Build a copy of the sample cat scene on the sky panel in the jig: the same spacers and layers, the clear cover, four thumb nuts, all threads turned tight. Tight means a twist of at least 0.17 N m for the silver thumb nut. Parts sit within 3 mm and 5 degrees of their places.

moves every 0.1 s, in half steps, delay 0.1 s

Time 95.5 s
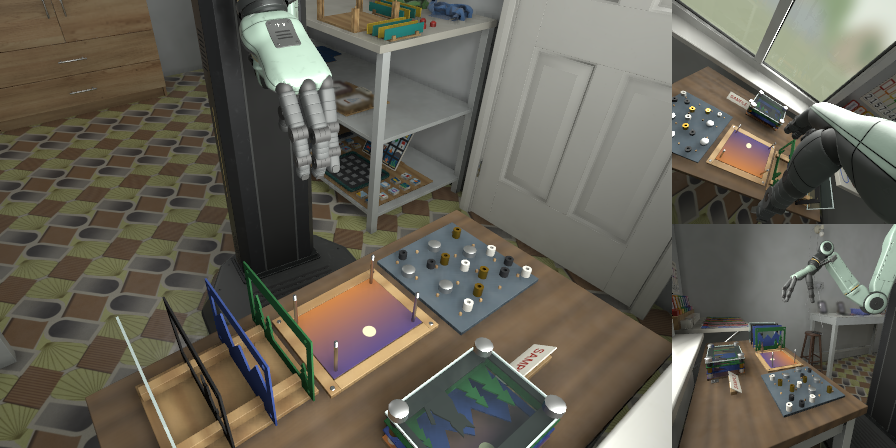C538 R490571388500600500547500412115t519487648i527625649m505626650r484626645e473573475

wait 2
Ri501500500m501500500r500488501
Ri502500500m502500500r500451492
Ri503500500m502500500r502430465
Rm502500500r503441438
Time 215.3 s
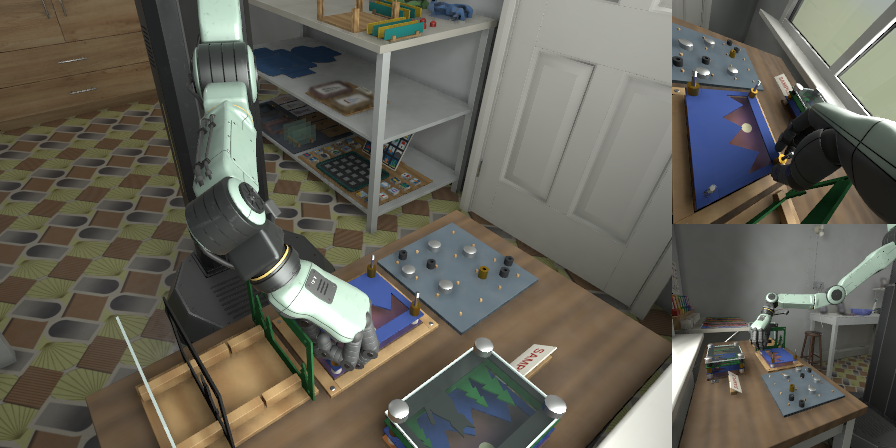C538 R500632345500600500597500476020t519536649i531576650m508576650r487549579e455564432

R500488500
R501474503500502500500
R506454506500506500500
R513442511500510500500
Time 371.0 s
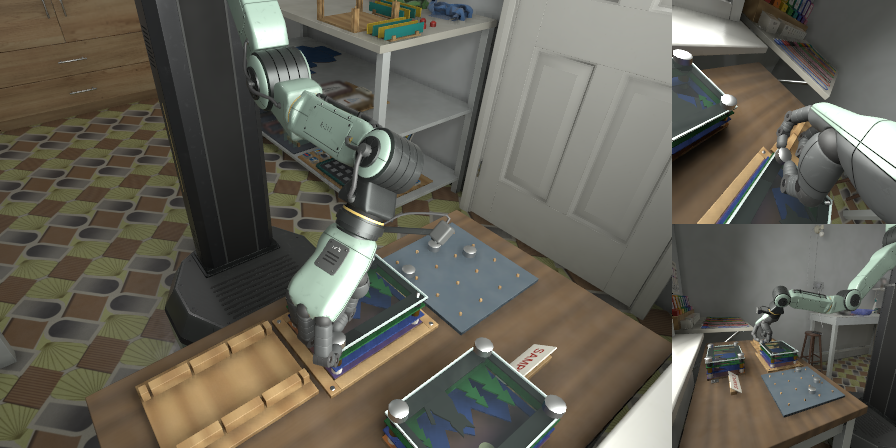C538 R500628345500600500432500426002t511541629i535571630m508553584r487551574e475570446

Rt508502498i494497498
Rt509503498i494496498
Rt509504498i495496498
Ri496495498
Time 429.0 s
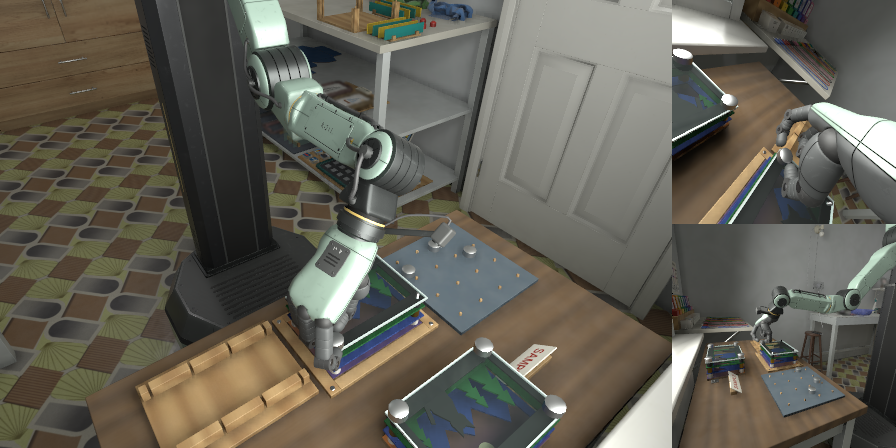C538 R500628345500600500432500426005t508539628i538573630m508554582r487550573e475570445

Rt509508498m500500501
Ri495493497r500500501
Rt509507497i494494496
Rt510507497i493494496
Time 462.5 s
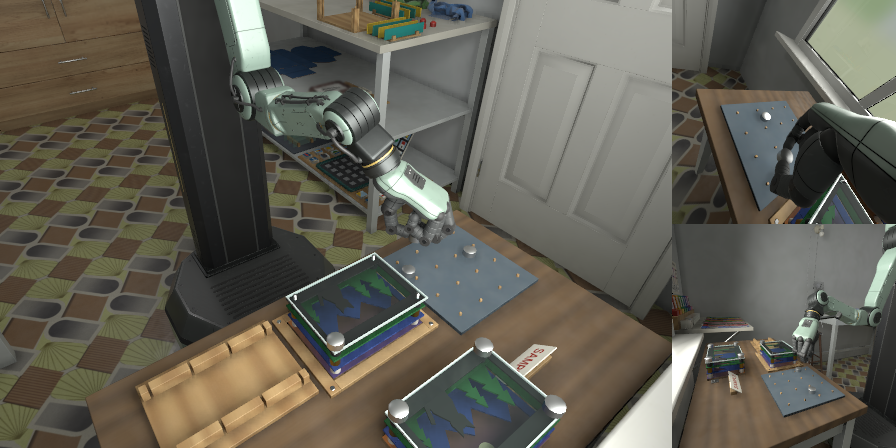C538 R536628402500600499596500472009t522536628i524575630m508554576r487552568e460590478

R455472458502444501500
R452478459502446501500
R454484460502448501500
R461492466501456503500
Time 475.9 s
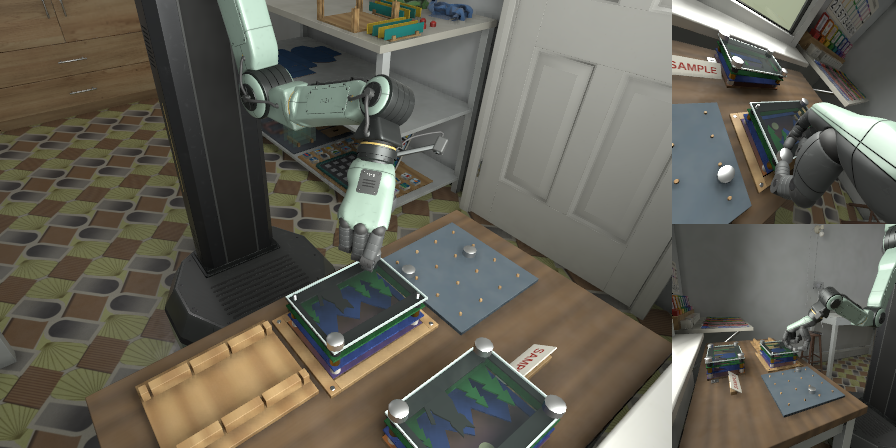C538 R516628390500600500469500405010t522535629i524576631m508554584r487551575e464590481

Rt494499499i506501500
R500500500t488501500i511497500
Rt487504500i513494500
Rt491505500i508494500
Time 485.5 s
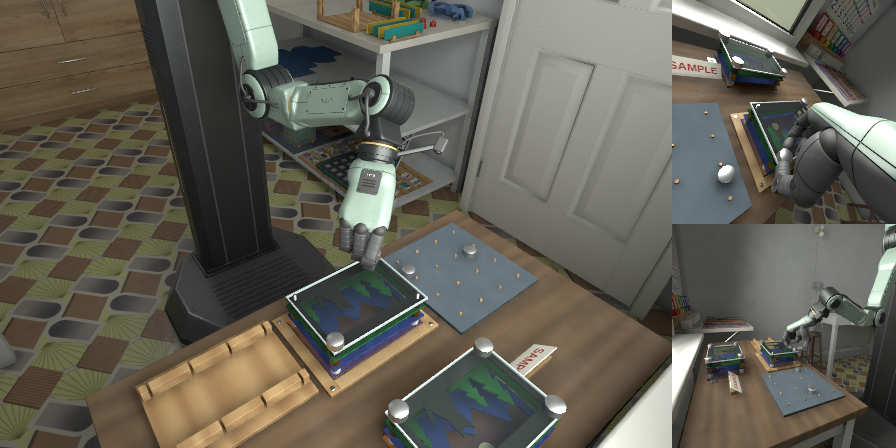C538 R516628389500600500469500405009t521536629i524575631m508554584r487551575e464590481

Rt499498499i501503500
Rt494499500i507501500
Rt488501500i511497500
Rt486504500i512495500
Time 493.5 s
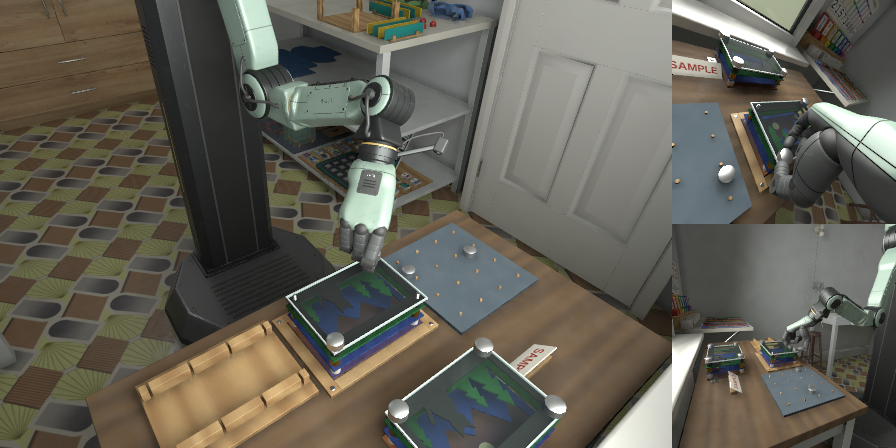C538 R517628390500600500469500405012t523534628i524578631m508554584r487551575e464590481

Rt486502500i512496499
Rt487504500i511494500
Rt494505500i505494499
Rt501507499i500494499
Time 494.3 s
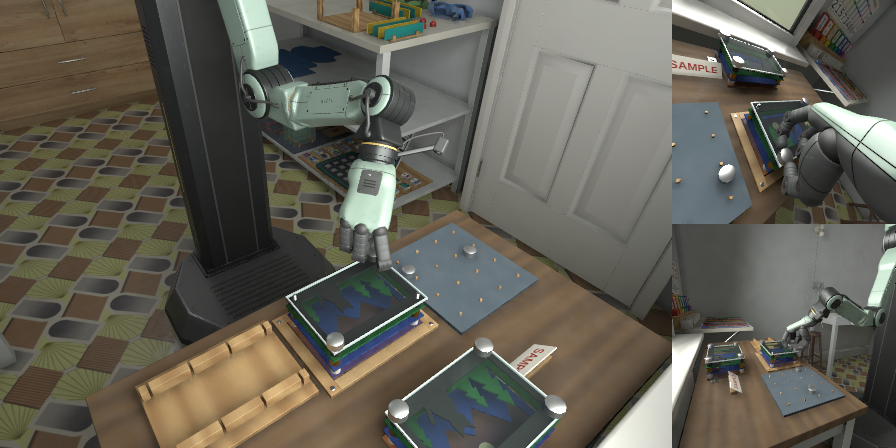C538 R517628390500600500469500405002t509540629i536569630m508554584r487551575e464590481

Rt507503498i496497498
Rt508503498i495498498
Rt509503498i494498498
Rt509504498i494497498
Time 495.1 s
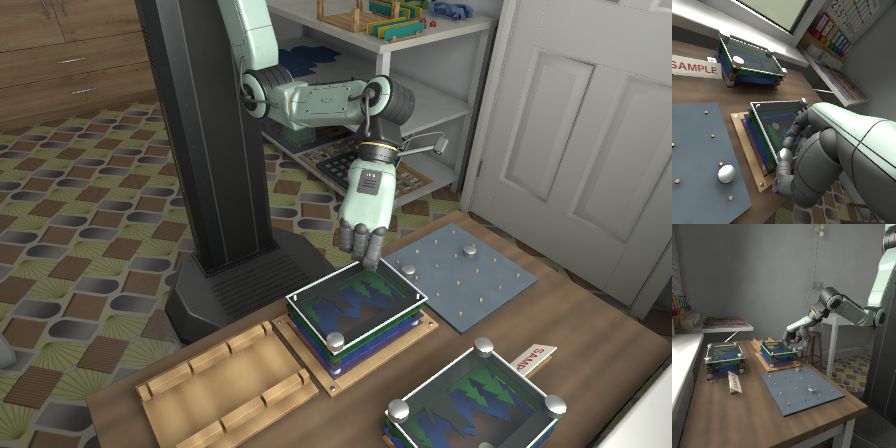C538 R516628390500600500469500405008t520536629i525574631m508554584r487551575e464590481

Rt501498499i500505499
Rt499498499i502504499
Rt494499500i506501500
Rt489501500i511497500
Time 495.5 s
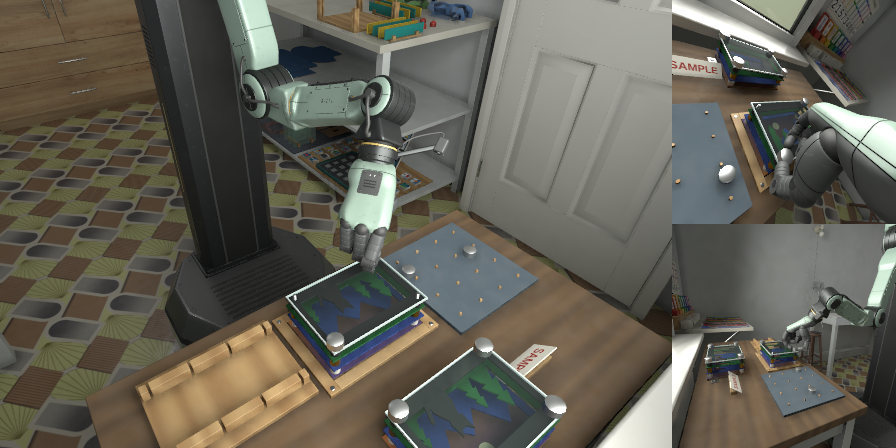C538 R517628389500600500469500405013t522534628i524579630m508554584r487551575e464590481

Rt487504500i512494500
Rt491505500i508494500
Rt498506500i502494500
Rt503507499i497493499
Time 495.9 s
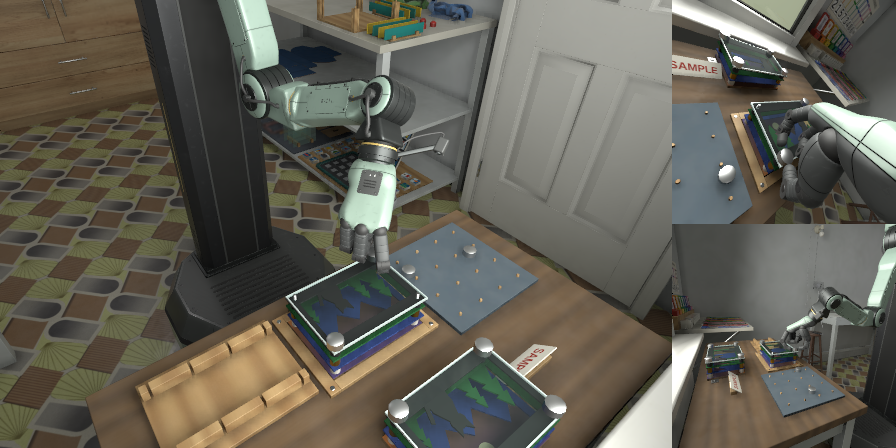C538 R517628389500600500469500405008t508537628i538574630m508554584r487551575e464590481

Rt505508498i495493498
Rt505505499
Rt506504499i497497499
Rt506503498i496497498
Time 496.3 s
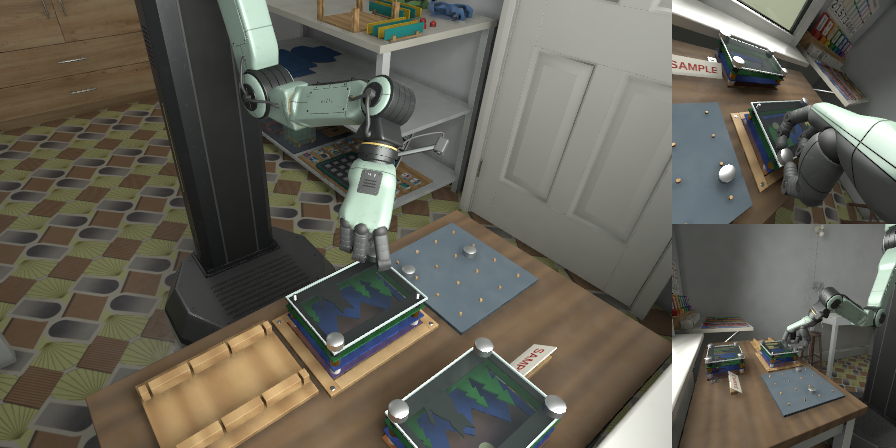C538 R517628390500600500469500405002t509540629i535569630m508554584r487551575e464590481

Rt507503498i495498498
Rt508503498i494498498
Rt509504498i494498498
Rt509504498i495497498
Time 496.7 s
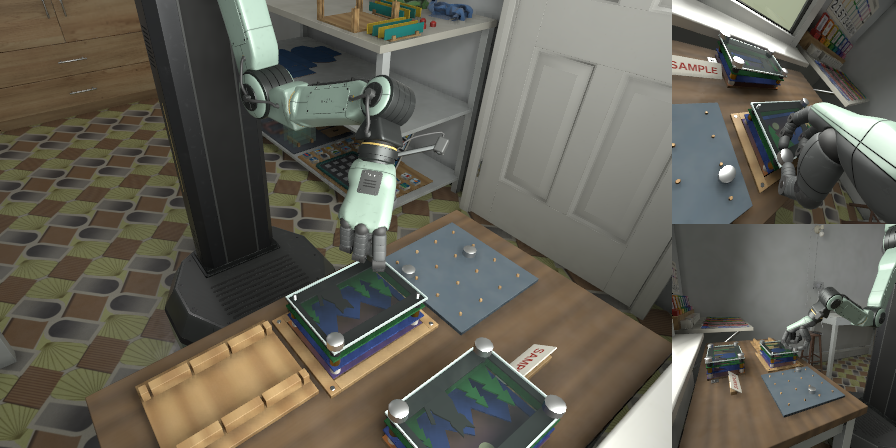C538 R517628390500600500469500405006t513538629i531572631m508554584r487551575e464590481

Rt508504497i496495497
Rt506505497
Rt503499499i498501499
Rt501498500i499504500
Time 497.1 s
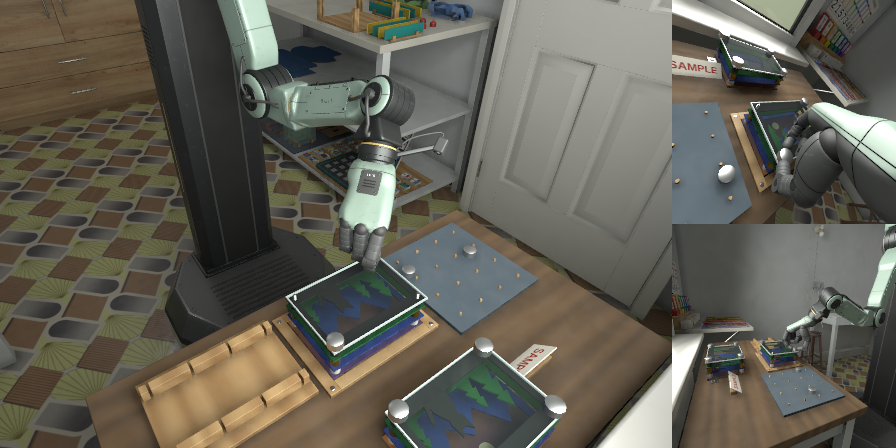C538 R516628390500600500469500405009t521536629i525575631m508554584r487551575e464590481

Rt500497500i500504500
Rt496499500i504502500
Rt491500500i510499500
Rt487503500i513496500
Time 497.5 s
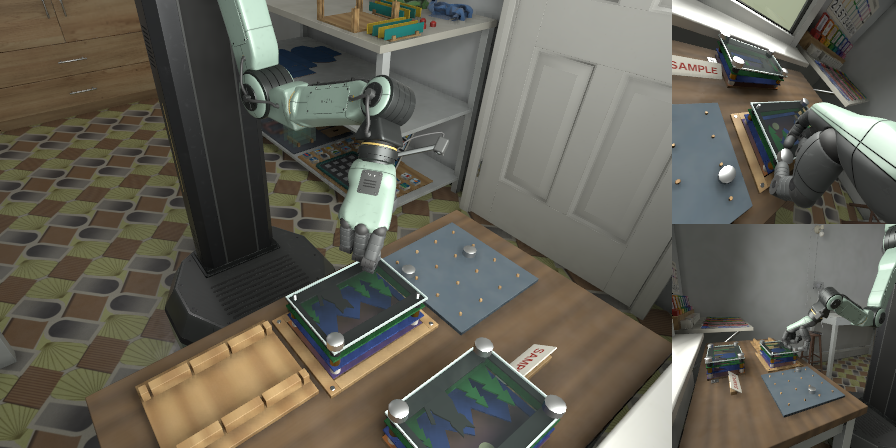C538 R517628389500600500469500405013t521534629i525579631m508554584r487551575e464590481

Rt488504500i510495500
Rt495505499i504494499
Rt501507499i498493499
Rt505508498i495492498
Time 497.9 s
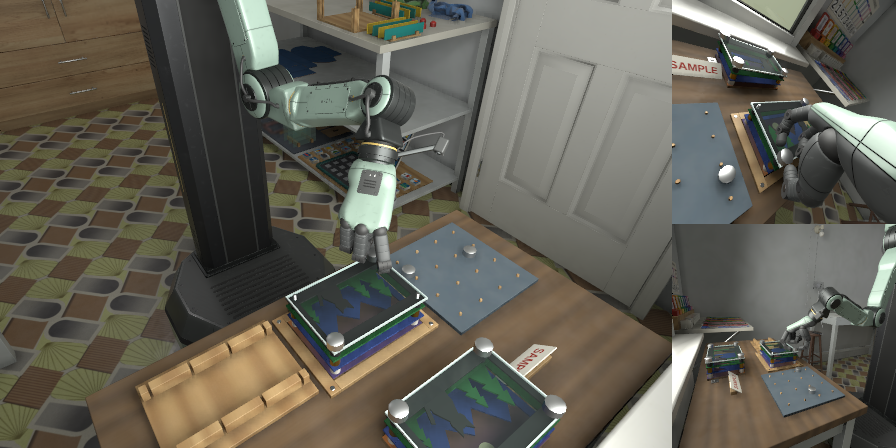C538 R517628389500600500469500405007t507538629i538573631m508554584r487551575e464590481

Rt506506499
hold
Rt506504498i496497498
Rt507503498i495498498
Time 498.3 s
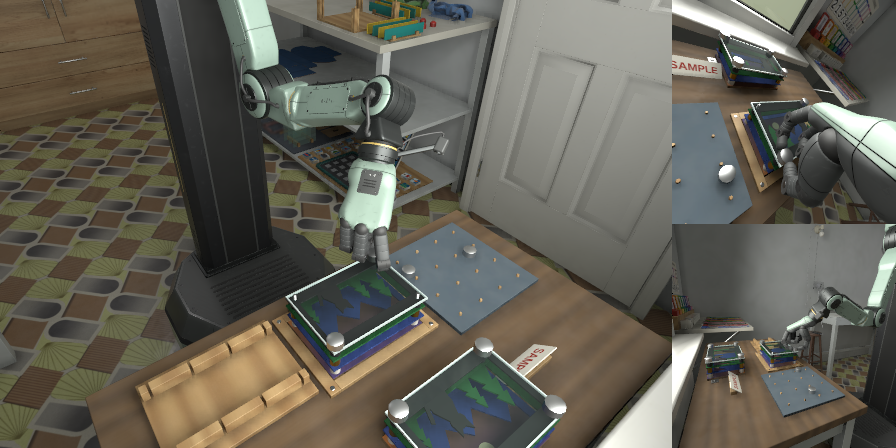C538 R517628390500600500469500405002t510540629i535569631m508554584r487551575e464590481

Rt509503498i495498498
Rt509504498i495497498
Rt509504498i495497498
Rt508504497i495496497
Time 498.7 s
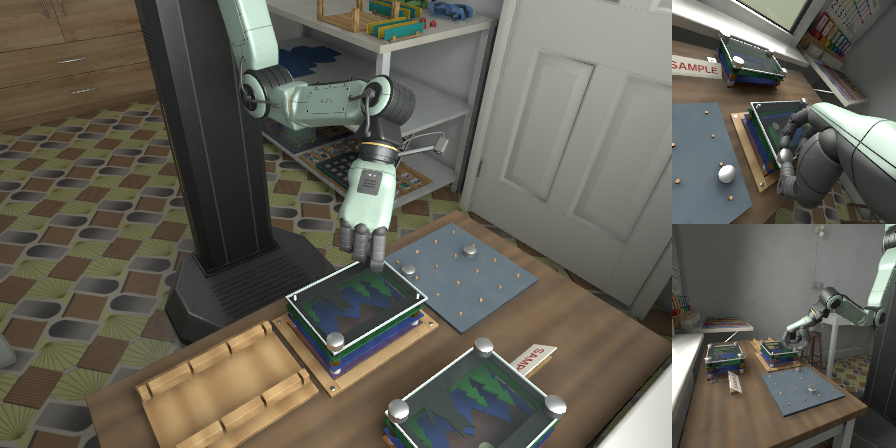C538 R516628390500600500469500405007t515537629i530573631m508554584r487551575e464590481

Rt507505497i496495497
Rt503499499i497500499
Rt501498499i499503499
Rt501497500i500504500
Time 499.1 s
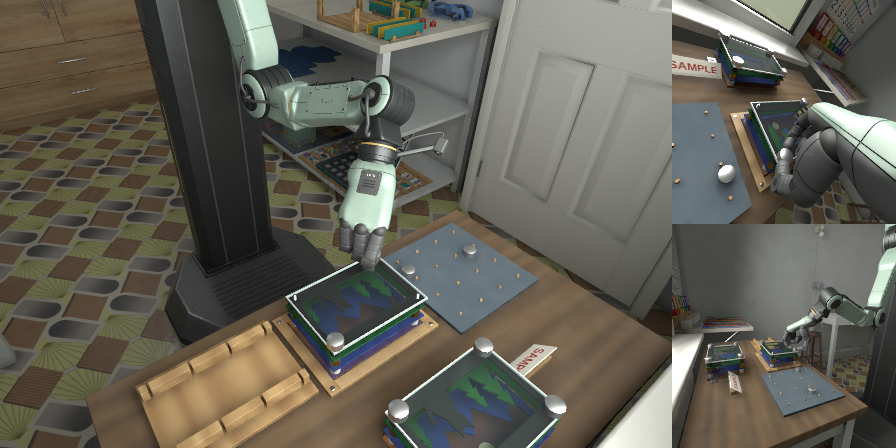C538 R516628390500600500469500405009t522536629i524575631m508554584r487551575e464590481

Rt498498500i503503500
Rt493500500i508500500
Rt488502500i512497500
Rt487504500i512495500
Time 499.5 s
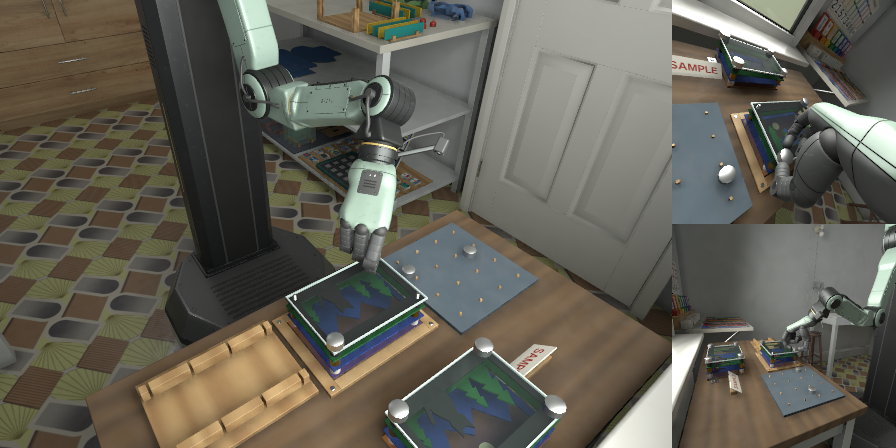C538 R517628389500600500469500405014t519533629i527579631m508554584r487551575e464590481

Rt492505500i506494500
Rt499506499i500493499
Rt504508499i496492498
Rt505508499i495493498
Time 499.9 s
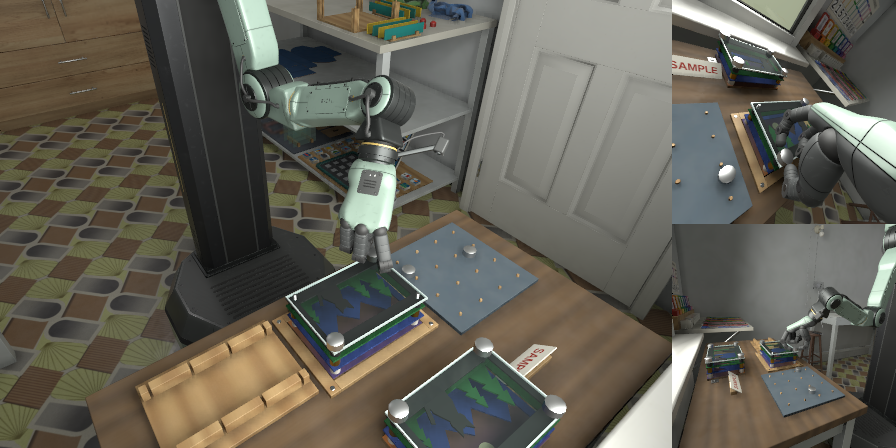C538 R517628389500600500469500405005t508539629i538572630m508554584r487551575e464590481

Rt506505499i497496499
Ri496497498
Rt507503498i496497498
Rt508503498i495498498
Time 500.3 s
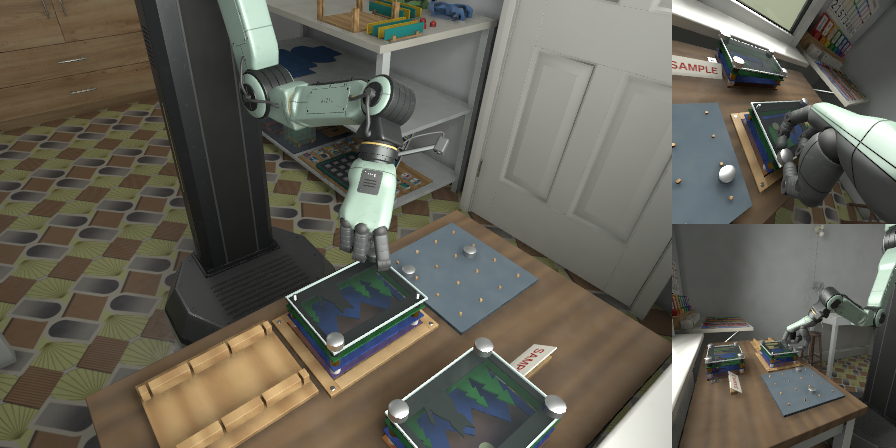C538 R517628390500600500469500405003t510540629i535570631m508554584r487551575e464590481

Rt508504497i494497497
R500502500t509504497i494497497
Rt508505497i495496497
Rt507505497i496495497
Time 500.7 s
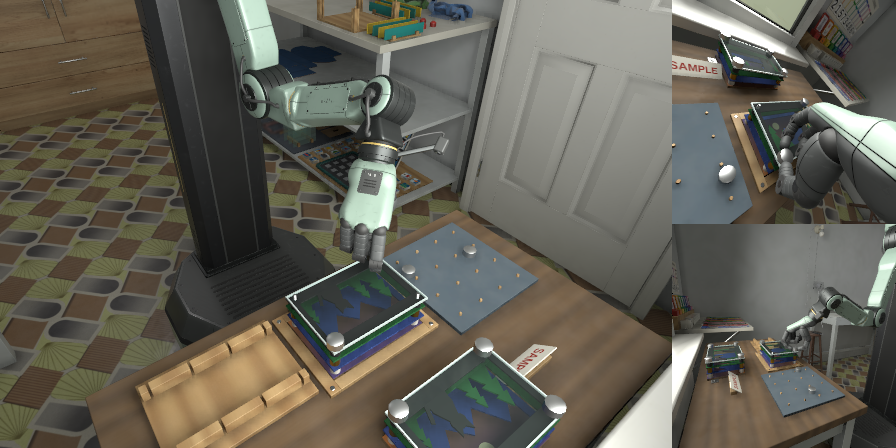C538 R517628390500600500469500405008t517537629i529574631m508554584r487551575e464590481

hold
Rt501499499i498501499
Rt501497500i500504500
Rt499497500i501504500
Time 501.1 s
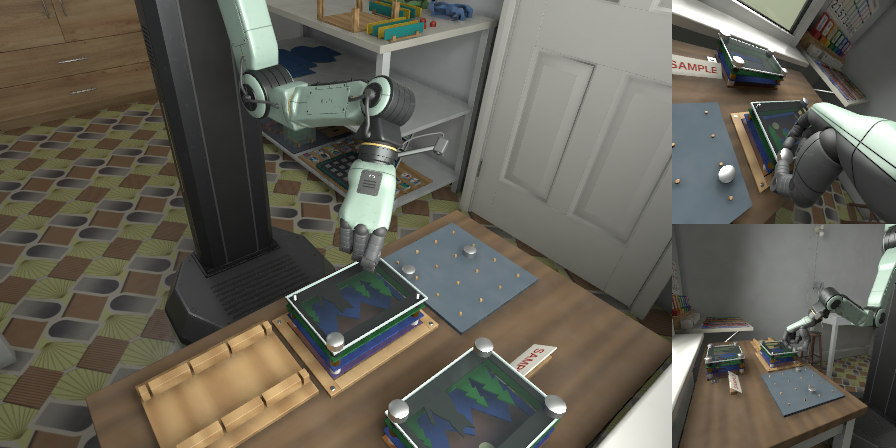C538 R516628390500600500469500405009t522536629i524575631m508554584r487551575e464590481

Rt495499500i506502500
Rt489501500i510498500
Rt486503500i512495500
Rt490504500i509494500
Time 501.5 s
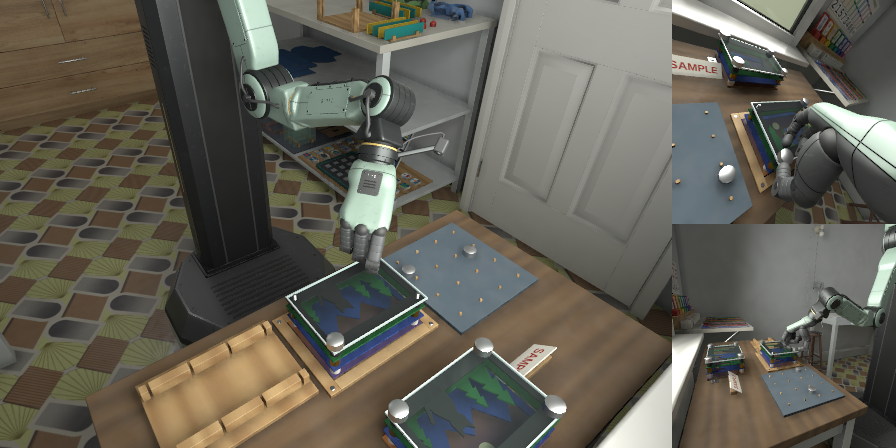C538 R517628389500600500469500405013t517534629i530579631m508554584r487551575e464590481

Rt496506499i503494499
Rt503507499i498493498
Rt505508499i495492498
Rt506506499i496495499
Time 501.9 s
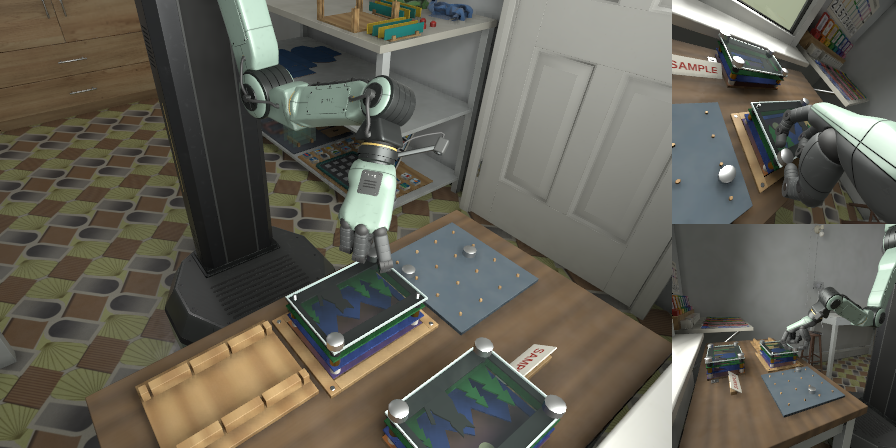C538 R517628390500600500469500405003t508539628i537571630m508554584r487551575e464590481

Rt505504499
Rt506503498i496498498
Rt507503498i495498498
Rt508503498i494498498
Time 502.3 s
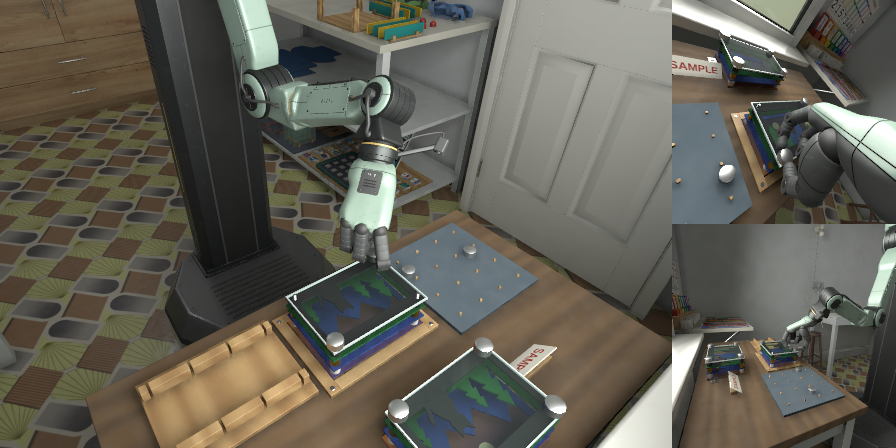C538 R517628390500600500469500405003t510540629i535569631m508554584r487551575e464590481

Rt509504498i495498498
Rt509504498i495497498
Rt508504497i495496497
Rt506505497
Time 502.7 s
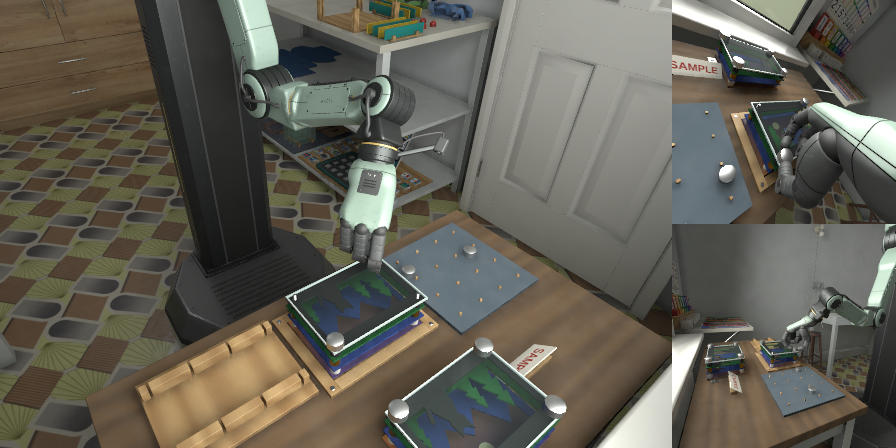C538 R517628390500600500469500405008t518537629i528574631m508554584r487551575e464590481

Rt503499499i498500499
Rt501498499i499503500
Rt501497499i500504500
Rt497498500i503503500
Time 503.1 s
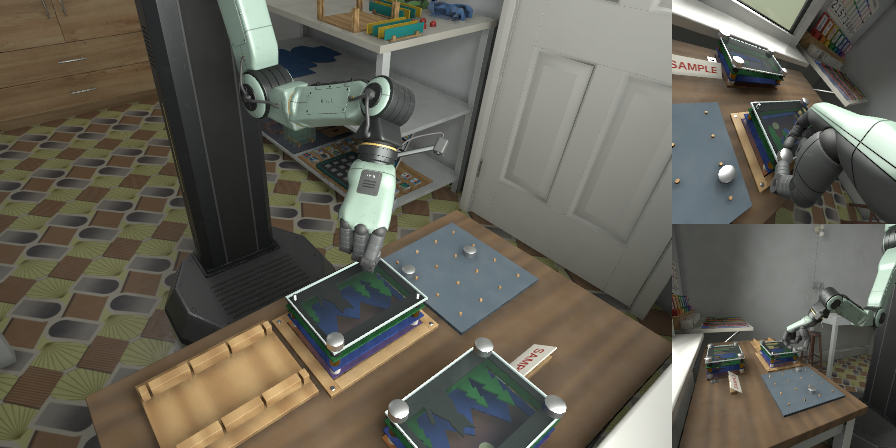C538 R516628390500600500469500405011t522535629i524576631m508554584r487551575e464590481

Rt492500500i509500500
Rt487502500i513496500
Rt487504500i511494500
Rt493505500i505494499
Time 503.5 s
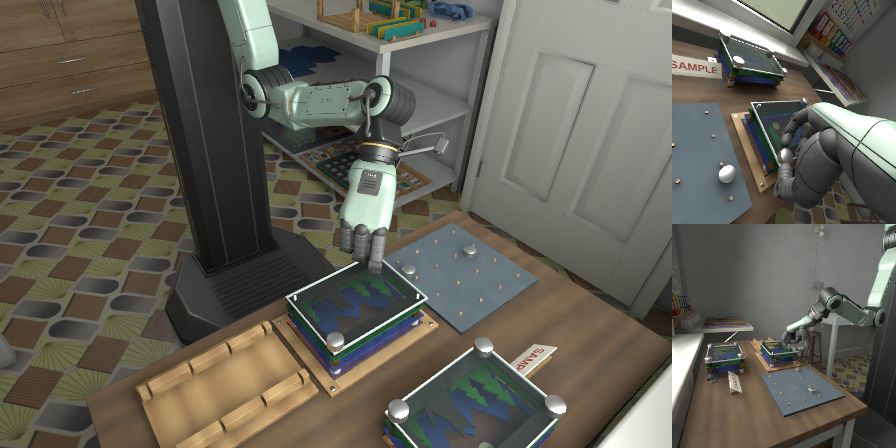C538 R517628389500600500469500405012t514534628i533578631m508554584r487551575e464590481

Rt500507500i499494499
Rt505508499i496493498
Rt506506499i495494499
Rt506505499
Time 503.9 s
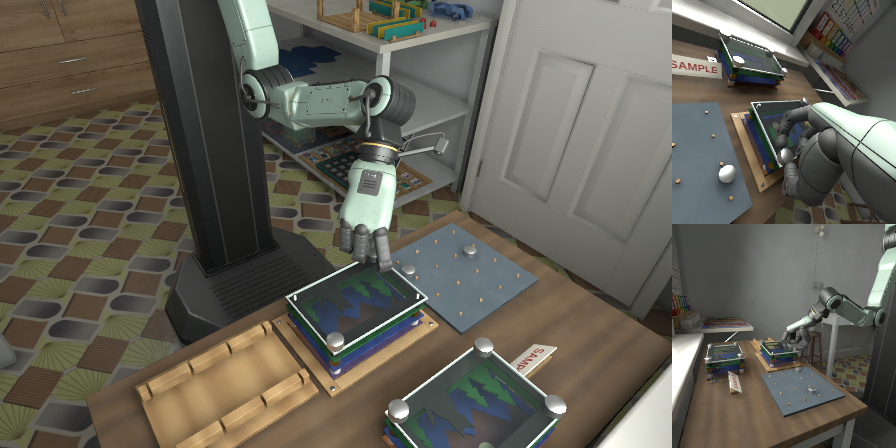C538 R517628390500600500469500405002t508540629i536570630m508554584r487551575e464590481

Rt506504499i497497499
Rt507503498i496497498
Rt508503498i495498498
Rt508503498i494498498
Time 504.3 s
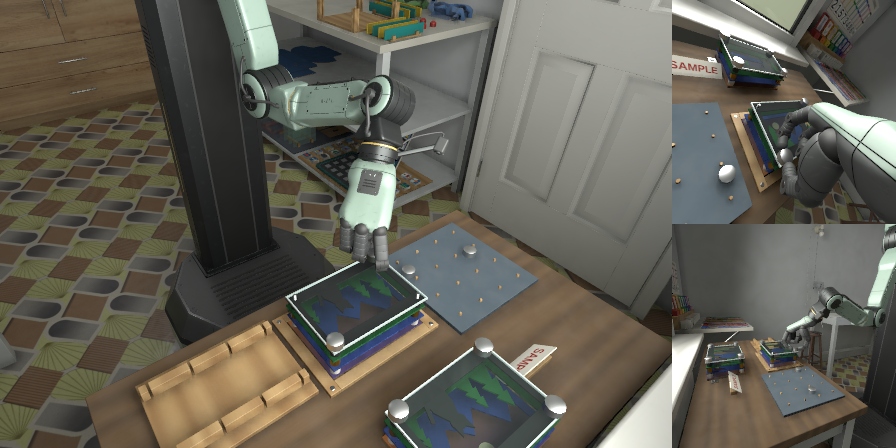C538 R517628390500600500469500405004t511539629i534570631m508554584r487551575e464590481

Rt509504497i495497497
Rt508505497i495496497
Rt507505497i496495497
Rt504499500i497500500
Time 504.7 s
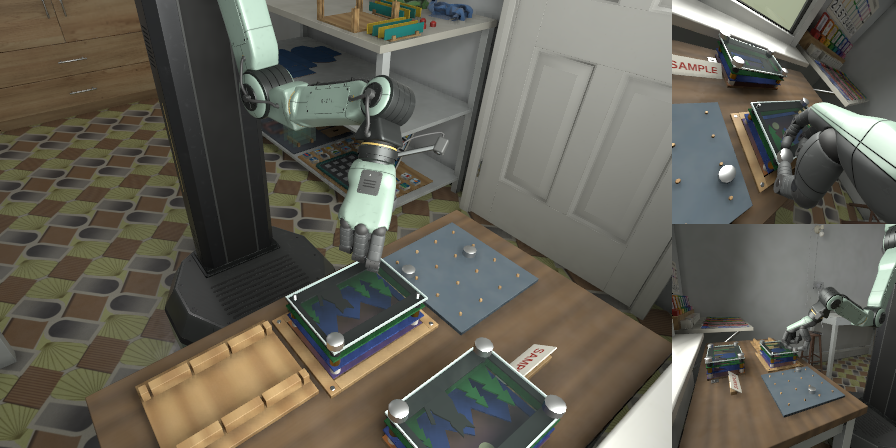C538 R516628390500600500469500405008t519537629i527574631m508554584r487551575e464590481

Ri499502500
Rt501497499i500504500
Rt499498499i502503500
Rt494499499i507501499
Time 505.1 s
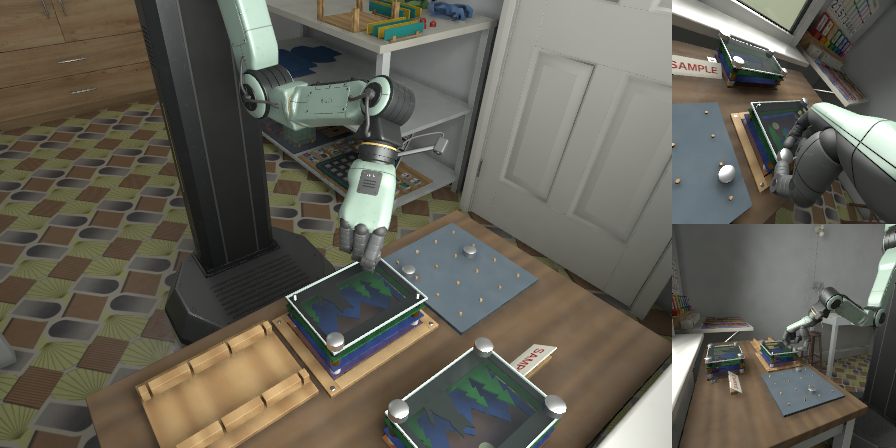C538 R517628390500600500469500405011t522535629i524577631m508554584r487551575e464590481

Rt488502500i511498500
Rt486504500i512495500
Rt491505500i508494500
Rt498505500i502494499
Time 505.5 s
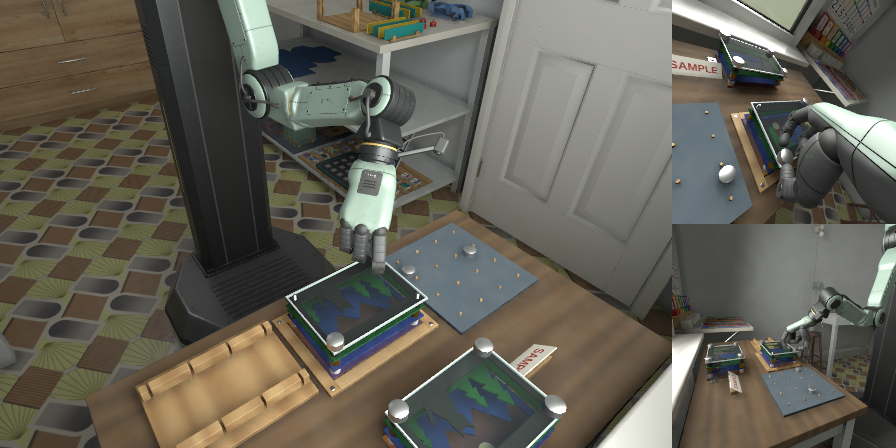C538 R517628389500600500469500405010t511535629i535576631m508554584r487551575e464590481

Rt504507499i497493498
Rt505508499i495493498
Rt506505499
Ri496497499
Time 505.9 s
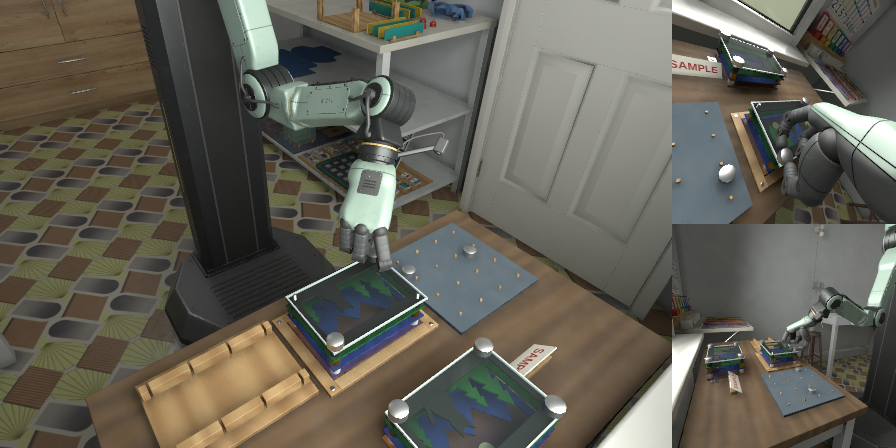C538 R517628390500600500469500405002t509540629i536569630m508554584r487551575e464590481

Rt507503498
Rt507503498i495498498
Rt508504498i494498498
Rt508504498i494498498
